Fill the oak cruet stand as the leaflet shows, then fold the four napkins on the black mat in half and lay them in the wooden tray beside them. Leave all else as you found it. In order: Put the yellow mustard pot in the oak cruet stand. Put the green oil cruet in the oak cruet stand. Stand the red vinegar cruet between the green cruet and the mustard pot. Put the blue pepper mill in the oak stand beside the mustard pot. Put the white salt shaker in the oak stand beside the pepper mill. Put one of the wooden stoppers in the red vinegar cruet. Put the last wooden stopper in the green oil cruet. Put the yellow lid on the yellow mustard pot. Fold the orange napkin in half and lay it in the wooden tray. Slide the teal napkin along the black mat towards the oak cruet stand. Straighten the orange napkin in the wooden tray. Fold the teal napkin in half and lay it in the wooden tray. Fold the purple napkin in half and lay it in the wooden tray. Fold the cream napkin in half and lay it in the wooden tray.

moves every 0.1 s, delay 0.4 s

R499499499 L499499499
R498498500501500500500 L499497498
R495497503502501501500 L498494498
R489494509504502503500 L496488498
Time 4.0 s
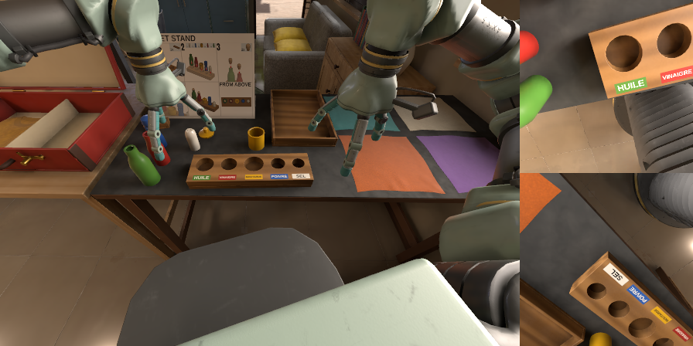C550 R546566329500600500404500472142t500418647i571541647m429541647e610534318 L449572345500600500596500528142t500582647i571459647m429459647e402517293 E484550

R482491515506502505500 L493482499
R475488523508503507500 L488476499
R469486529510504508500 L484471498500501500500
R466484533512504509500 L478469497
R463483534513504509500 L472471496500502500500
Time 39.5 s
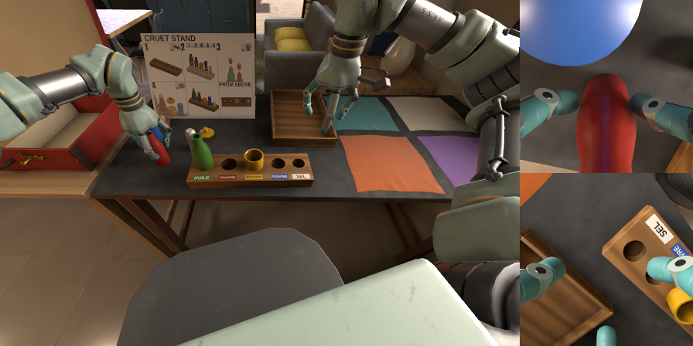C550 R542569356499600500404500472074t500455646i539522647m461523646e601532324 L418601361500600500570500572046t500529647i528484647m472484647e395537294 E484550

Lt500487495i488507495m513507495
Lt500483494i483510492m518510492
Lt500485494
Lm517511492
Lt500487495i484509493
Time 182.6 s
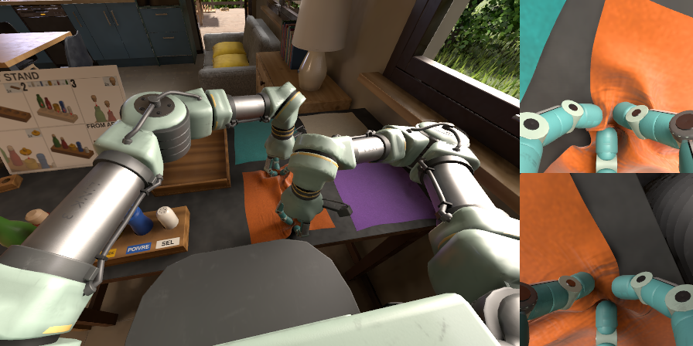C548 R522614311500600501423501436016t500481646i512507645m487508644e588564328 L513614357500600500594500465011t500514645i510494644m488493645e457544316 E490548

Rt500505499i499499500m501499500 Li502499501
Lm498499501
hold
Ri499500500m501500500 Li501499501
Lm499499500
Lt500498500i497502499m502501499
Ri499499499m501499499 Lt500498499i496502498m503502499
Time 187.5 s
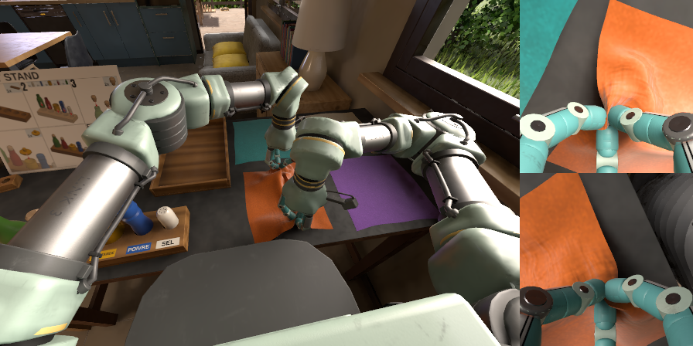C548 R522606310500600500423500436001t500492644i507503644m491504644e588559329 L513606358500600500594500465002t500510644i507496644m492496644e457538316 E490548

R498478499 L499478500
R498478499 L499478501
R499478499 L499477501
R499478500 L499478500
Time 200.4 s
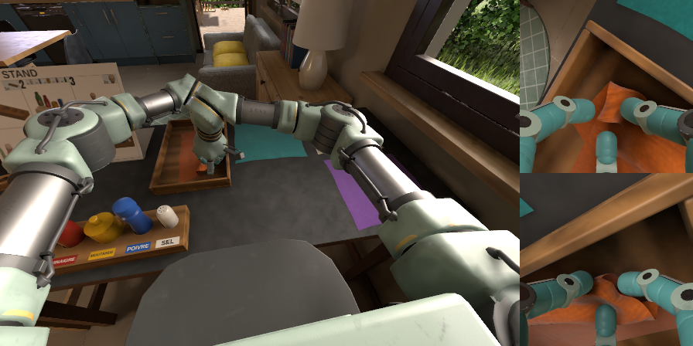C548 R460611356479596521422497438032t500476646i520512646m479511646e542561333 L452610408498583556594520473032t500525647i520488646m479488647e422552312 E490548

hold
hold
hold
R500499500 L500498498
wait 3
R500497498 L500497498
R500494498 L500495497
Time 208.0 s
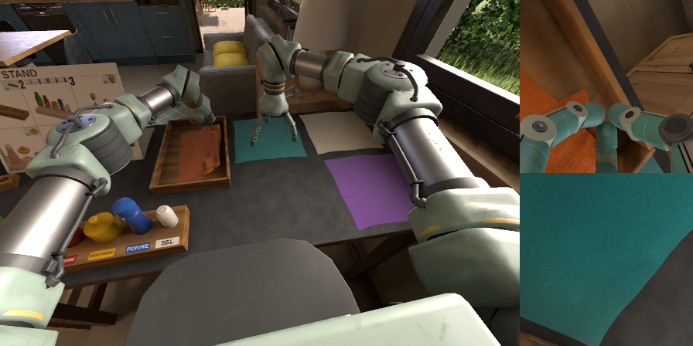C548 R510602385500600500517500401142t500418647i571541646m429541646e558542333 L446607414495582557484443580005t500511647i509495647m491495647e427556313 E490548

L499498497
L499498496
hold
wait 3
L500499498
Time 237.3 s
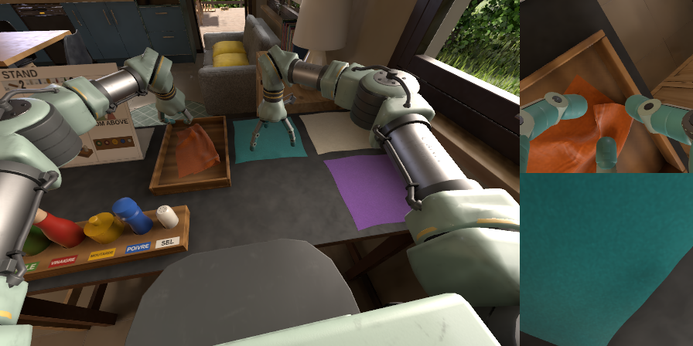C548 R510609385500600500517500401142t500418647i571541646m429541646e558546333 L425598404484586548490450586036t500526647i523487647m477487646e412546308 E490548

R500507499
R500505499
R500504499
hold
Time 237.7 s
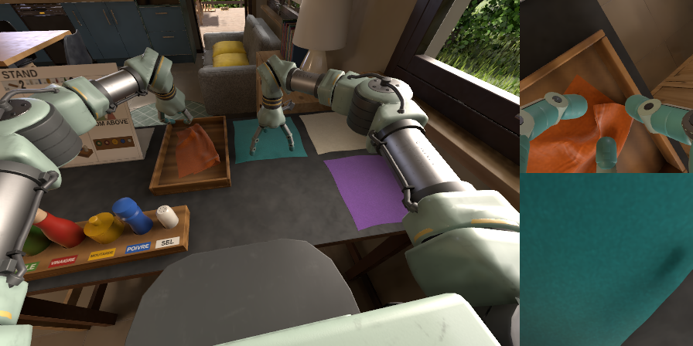C548 R509614386500600500517500401142t500418647i571541646m429541646e557549333 L425598403484586548490450586036t500526647i523487647m477487646e412546308 E490548

R501501498
R501500498
hold
hold
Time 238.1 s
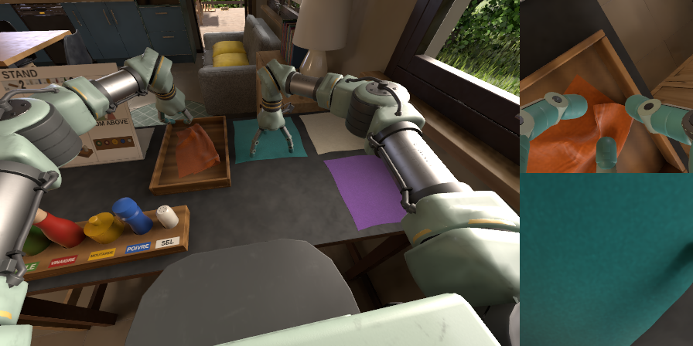C548 R509616386500600500517500401142t500418647i571541646m429541646e557550333 L425598403484586548490450586036t500526647i523487647m477487646e412546308 E490548

hold
hold
R501500498
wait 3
R501500498
R502500496i500501501
R502501494m500501501
R503501490
R503501486t500501500
R503501483m502501500
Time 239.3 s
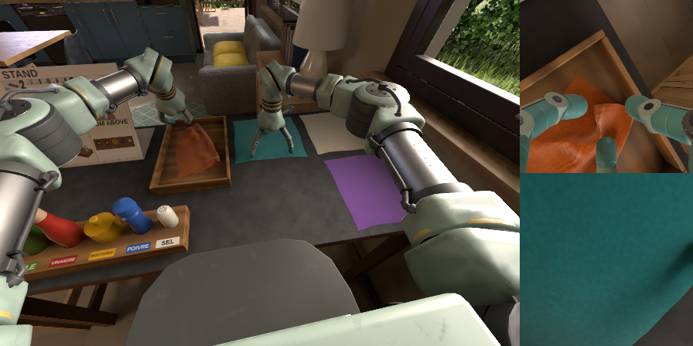C548 R509616386500600500517500401142t500418647i571541646m429540646e558551333 L425598404485586548490450586036t500526647i523487647m477487646e412546308 E490548

R503501481i499503499
R503501480i499504499
R503501480
R503501483i499505499m501502500e509507500
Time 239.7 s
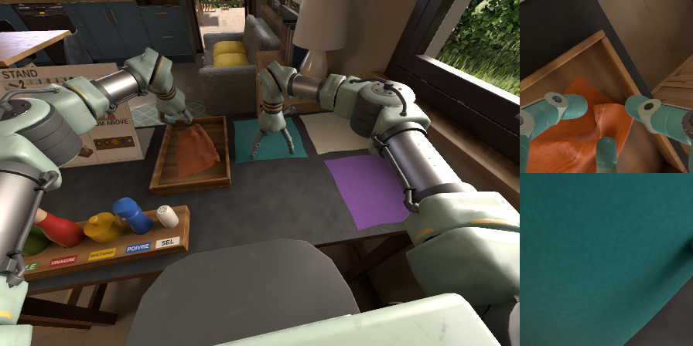C548 R510616383500600500517500401142t500418647i572538648m428541647e561550333 L426598404485586548490450586036t500526647i523487647m477487646e412546308 E490548

R502501487
hold
R501501495500500500500
Rm501502499
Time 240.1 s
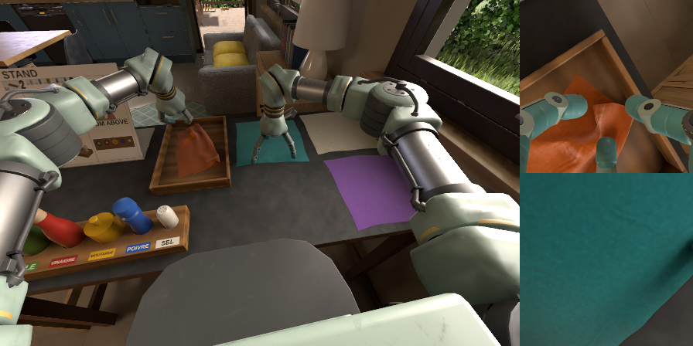C548 R511616377500600500517500401142t500418646i572540647m429540647e566550333 L426598404485586548490450586036t500526647i523487647m477487646e412546308 E490548

Ri499501500
Ri499500500
R500500498t500501501m501502500
R500500498i499499500
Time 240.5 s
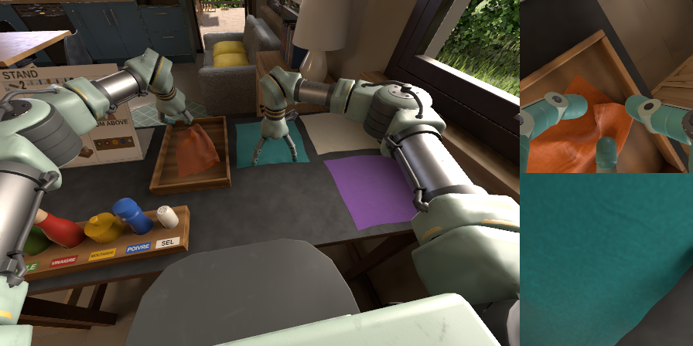C548 R511616376500600500517500401142t500418646i571543646m429541647e567551332 L425598404484586548490450586036t500526647i523487647m477487646e412546308 E490548

hold
R500500497t500502501i499498501m501499501
R500501496
R501501494
R501501491t500503501
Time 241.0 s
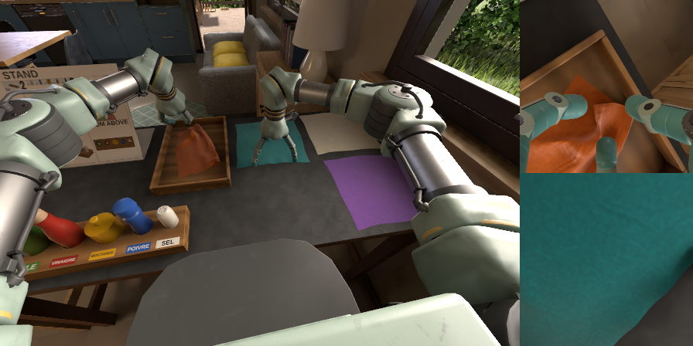C548 R511616376500600500517500401142t500417646i571543646m429543646e567551332 L425598404484586548490450586036t500526647i523487647m477487646e412546308 E490548

R502501487i499499501m500499501
R503501483t500504501
R503501480
R503501479i499503500
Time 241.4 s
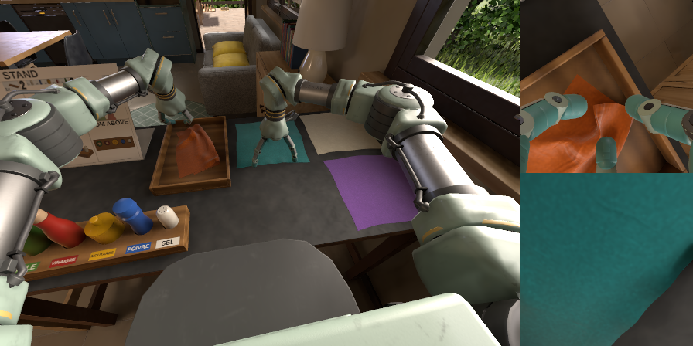C548 R511616375500600501517500401142t500417646i571541646m430542647e568551332 L425598404484586548490450586036t500526647i523487647m477487646e412546308 E490548

R503501479m501501500
R503501479i499504499
R503501481i499504499m501501499
R503501485t500501500i499505499
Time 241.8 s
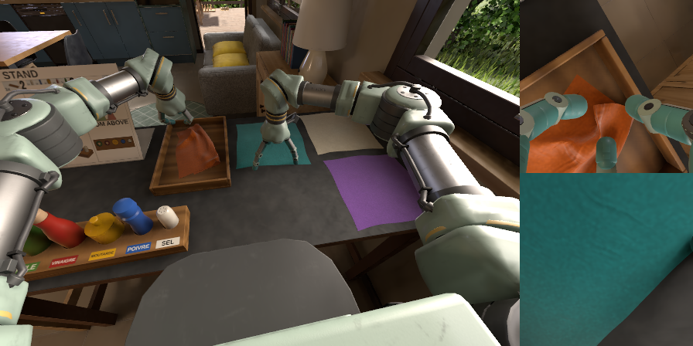C548 R512616370500600501517501401142t500419647i571538647m429540647e572551332 L426598404484586548490450586036t500526647i523487647m477487646e412546308 E490548

R502501489t500501500m500502499
hold
Rt500501501
Ri501500500
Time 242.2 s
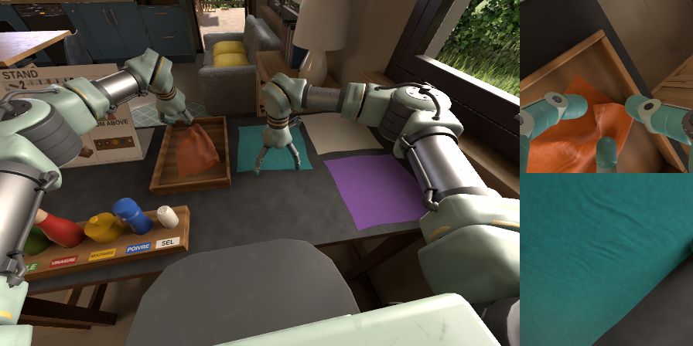C548 R513616365500600501517501401142t500419647i570540647m430540647e575552331 L425598404484586548490450586036t500526647i523487647m477487646e412546308 E490548

Ri501499500
Rm500502500
hold
Rt500503501i501499500
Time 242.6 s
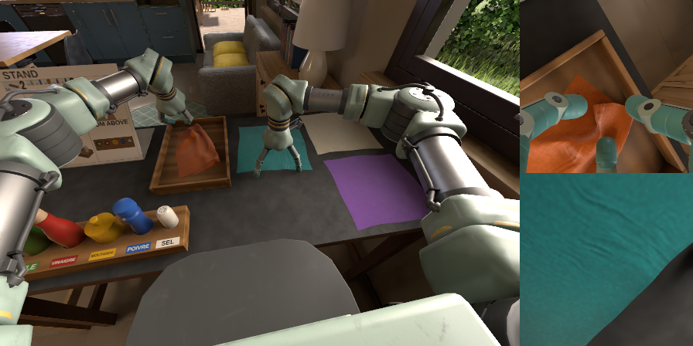C548 R513616363500600501517501401142t500417646i570543646m429541646e576552331 L425598404484586548490450586036t500526647i523487647m477487646e412546308 E490548

R500501497m500501500
R500501495
R501501493i500499501
R501500491i500499501
R502500490m499501500
R502500490t500503501i500501500
R502501490
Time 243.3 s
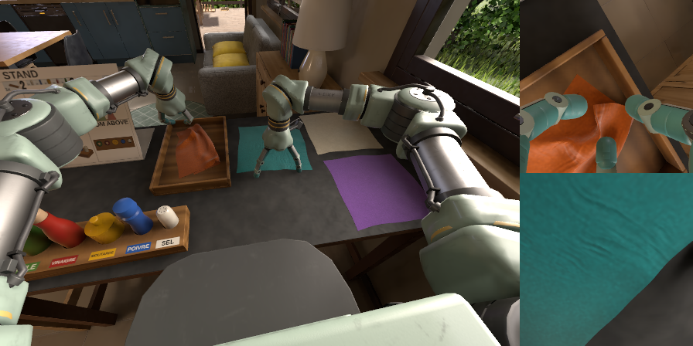C548 R513616363500600501516501401142t500417646i571541646m429541647e576552331 L425598404484586548490450586036t500526647i523487647m477487646e412546308 E490548

R501501490i500502499m501500500
R501501490m501499500
R501501490i499503499
R501501490m501500500
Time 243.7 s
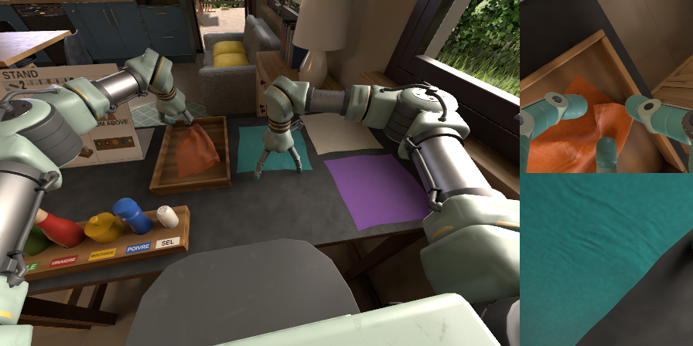C548 R514616361500600501517501401142t500418646i572539647m428542646e578552330 L425598404484586548490450586036t500526647i523487647m477487646e412546308 E490548

R501500490
R502500490
R502500490m501502500
R502501490
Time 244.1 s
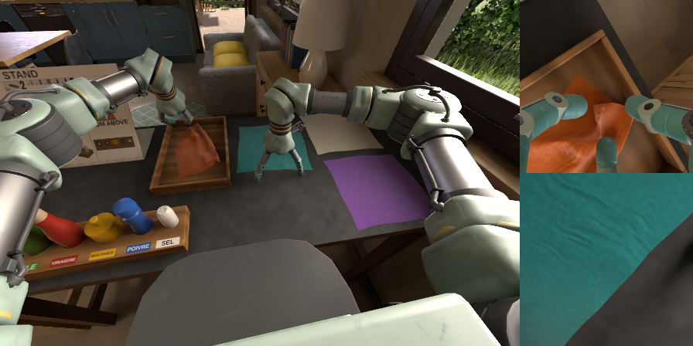C548 R514616358500600501517501401142t500418647i572541646m428540647e579552330 L425598404484586548490450586036t500526647i523487647m477487646e412546308 E490548

R501501490
R501501490
R501500490m500502500
R501500490
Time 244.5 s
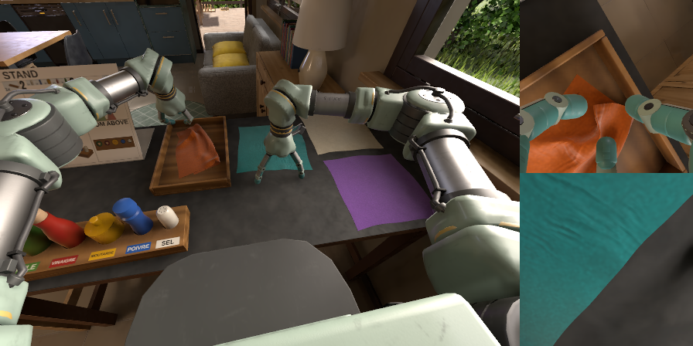C548 R515616356500600501517501401142t500418646i571542646m429540647e580552329 L425598404484586548490450586036t500526647i523487647m477487646e412546308 E490548

R502501490
R502501491t500504502m501501500
R501501492i500500501
R501501493
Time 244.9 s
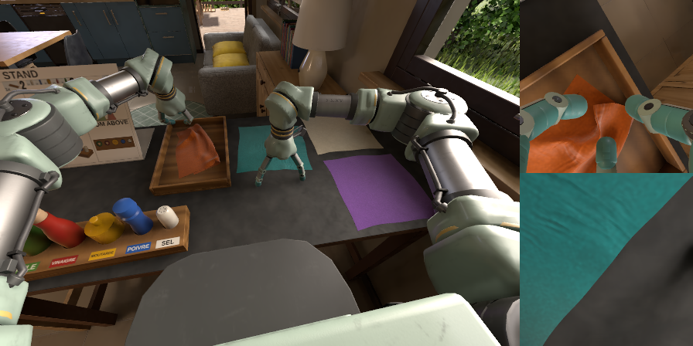C548 R515616354500600501517501401142t500418646i571542646m429541647e581552329 L425598404484586548490450586036t500526647i523487647m477487646e412546308 E490548

hold
R501501496i499500500
hold
Rt500504501
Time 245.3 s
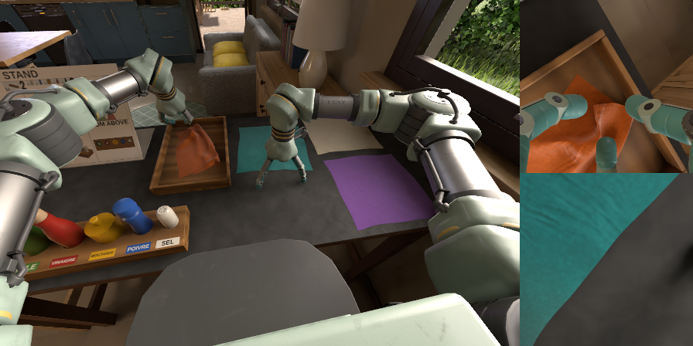C548 R515616352500600501517501401142t500417647i571541647m429541647e582552329 L425598404484586548490450586036t500526647i523487647m477487646e412546308 E490548

hold
Ri499502499
R500500498
R500499498
R500496500m500501500
R500492503m500499500
R498490510i501499501m500499500
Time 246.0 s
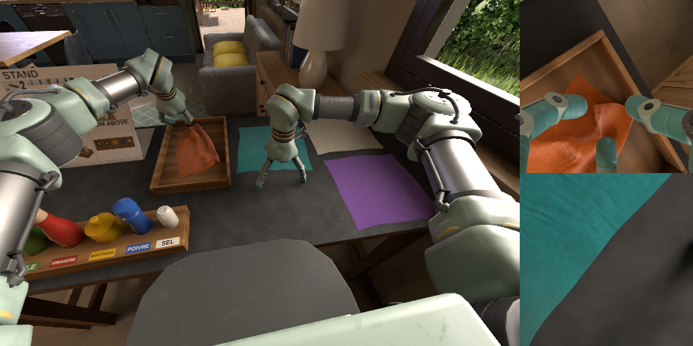C548 R515616351500600501517501401142t500418647i571541646m429541647e582552329 L425598404484586548490450586036t500526647i523487647m477487646e412546308 E490548

R497490518t500499500m500499500
R495493526t500497499
R494496533
R493497537t500498499
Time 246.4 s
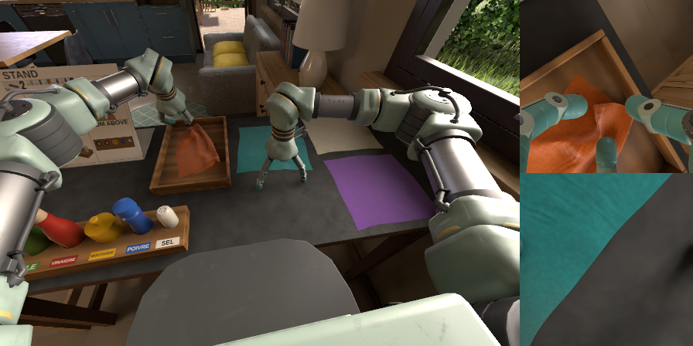C548 R515615353500600500517500401142t500421648i570542646m429541647e581551329 L425598404484586548490450586036t500526647i523487647m477487646e412546308 E490548

R493498540
R493498540
R493498539
R494499535
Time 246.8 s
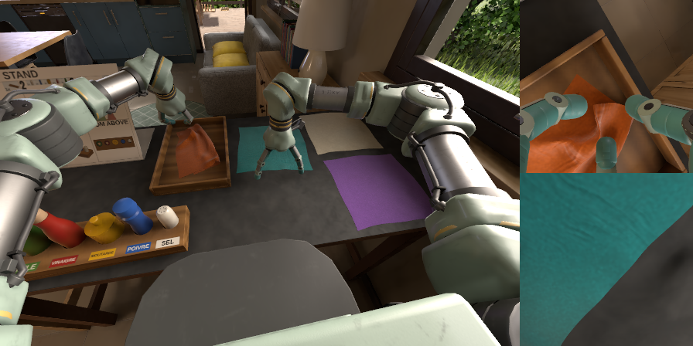C548 R513614362500600500517500401142t500419647i571541647m429541647e576550331 L425598404484586548490450586036t500526647i523487647m477487646e412546308 E490548

R495501529
R497503520
R498505511
R499505505
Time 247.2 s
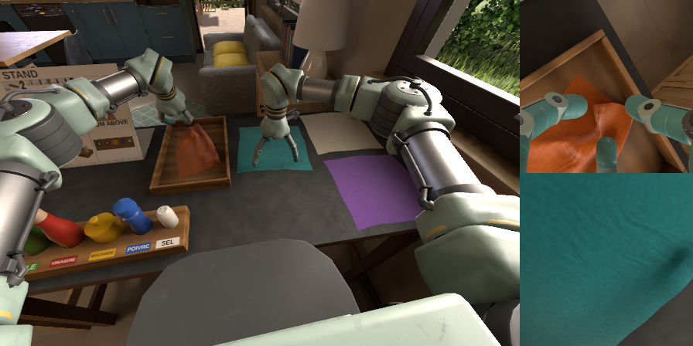C548 R511614375500600499517499401142t500418647i571541647m429541647e567549332 L425598404484586548490450586036t500526647i523487647m477487646e412546308 E490548

R500506501
R501505499
R501504499
hold
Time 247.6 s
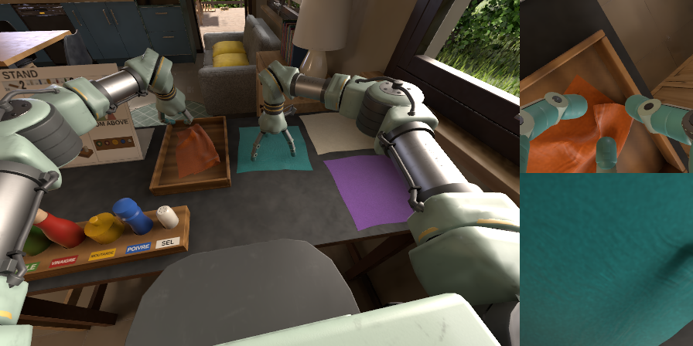C548 R510615381500600500517500401142t500418647i571541647m429541647e562550333 L426598403484586548490450586036t500526647i523487647m477487646e412546308 E490548

R500502499
hold
hold
R501502497i499500499
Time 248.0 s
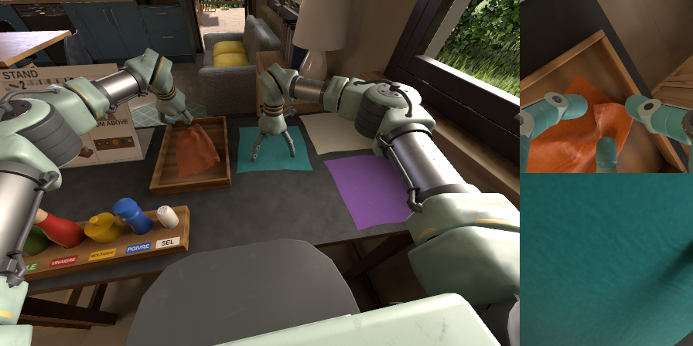C548 R510616381500600500517500401142t500418647i571541647m429541646e562551333 L425598403484586548490450586036t500526647i523487647m477487646e412546308 E490548

R501502495m499499500
R502502491
R502502487i500499500
R503502484
R503502482i500501501
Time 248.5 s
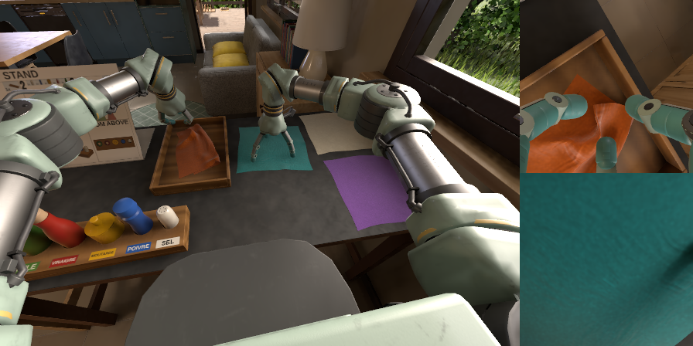C548 R510616381500600500517500401142t500418646i571541646m429541646e562551333 L425598404484586548490450586036t500526647i523487647m477487646e412546308 E490548

R503502482i499502501m501503501
R503502482t500501501
R503502482m502505501
R503502481i498503500m503505500
